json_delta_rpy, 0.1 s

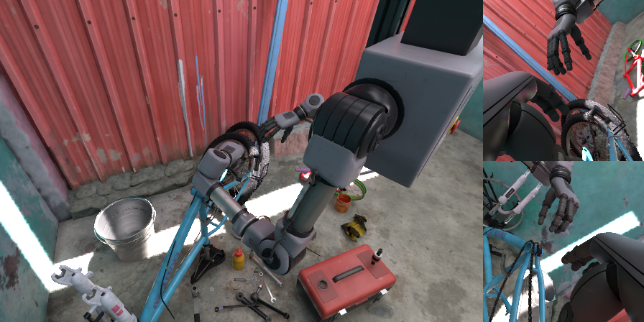R 443 -111 690, 32 32 -89, 23 89 40, 96, tips 15 -12 123, 26 105 124, 5 106 125, -16 106 122, -40 102 103. L 444 111 688, 31 -31 -90, -23 89 -39, 57, tips 15 -11 124, 24 -83 125, 5 -83 125, -11 -40 66, -27 -38 60. Base. Camera -108 648 1335, 54 -55 -64, -71 -70 1

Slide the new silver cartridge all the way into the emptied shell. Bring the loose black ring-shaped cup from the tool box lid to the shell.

{"base": {"forward": -31.6, "left": -5.1, "turn_left": -0.9}}
